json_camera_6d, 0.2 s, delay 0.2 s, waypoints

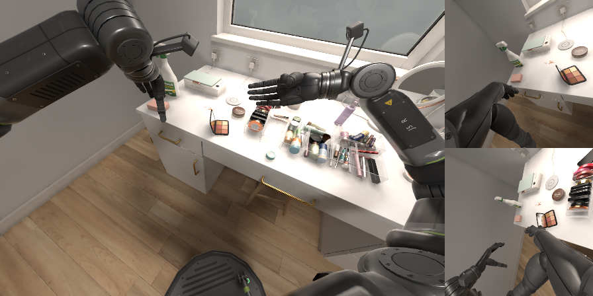R 92 -159 375, -97 11 -21, -23 -25 94, 96, tips 15 -36 106, 21 130 107, 4 131 108, -13 131 104, -30 123 86. L -173 -123 429, -5 64 76, 29 74 -61, 96, tips 15 12 123, 21 -106 124, 4 -106 125, -13 -107 122, -28 -104 102. Camera 507, 5 -64 -76
{"right": {"position": [0.092, -0.159, 0.375], "rotation": [-0.056, -0.963, -0.265, -0.231, -0.245, 0.942], "gripper": 0.096, "thumb": [0.015, -0.036, 0.106], "index": [0.021, 0.130, 0.107], "middle": [0.004, 0.131, 0.108], "ring": [-0.013, 0.131, 0.104], "little": [-0.030, 0.123, 0.086]}, "left": {"position": [-0.173, -0.123, 0.429], "rotation": [0.955, -0.194, 0.226, 0.293, 0.739, -0.606], "gripper": 0.096, "thumb": [0.015, 0.012, 0.123], "index": [0.021, -0.106, 0.124], "middle": [0.004, -0.106, 0.125], "ring": [-0.013, -0.107, 0.122], "little": [-0.028, -0.104, 0.102]}}

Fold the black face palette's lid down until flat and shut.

{"right": {"position": [0.051, -0.229, 0.377], "rotation": [0.294, -0.780, 0.553, -0.632, 0.276, 0.725], "gripper": 0.096, "thumb": [0.015, -0.037, 0.106], "index": [0.021, 0.130, 0.107], "middle": [0.004, 0.131, 0.108], "ring": [-0.013, 0.131, 0.105], "little": [-0.031, 0.124, 0.084]}, "left": {"position": [-0.173, -0.123, 0.429], "rotation": [0.955, -0.195, 0.225, 0.293, 0.739, -0.606], "gripper": 0.096, "thumb": [0.015, 0.012, 0.123], "index": [0.021, -0.106, 0.124], "middle": [0.004, -0.106, 0.125], "ring": [-0.013, -0.107, 0.122], "little": [-0.028, -0.104, 0.102]}}
